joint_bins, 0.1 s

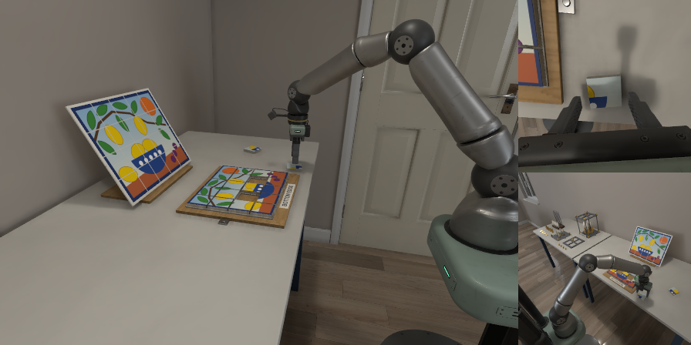R joints 16 36 -16 87 11 59 -44, 552 -257 47, 0 0 -100, 17 -99 0, 66. Torso joints 406. Base. Camera 445 789 415, 20 -90 -38, -97 -23 2

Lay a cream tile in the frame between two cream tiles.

128 128 128 128 128 127 128 153 128 128 128 128
